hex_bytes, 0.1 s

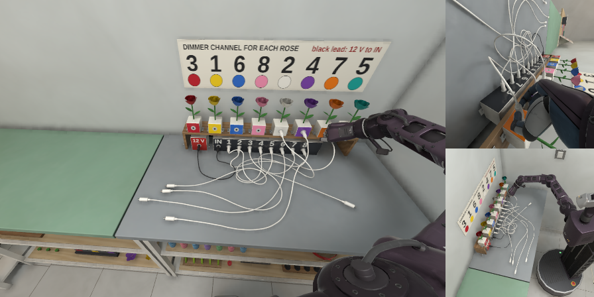R 404 421 509, 17 69 71, -98 20 4, 3, tips 14 28 90, 15 48 92, 6 38 52, -8 36 47, -18 35 42. Base. Camera 543, 0 68 73, 100 0 0

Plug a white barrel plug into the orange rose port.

807800811817815817FF5800800800800800800800800800800800800800800800800800800
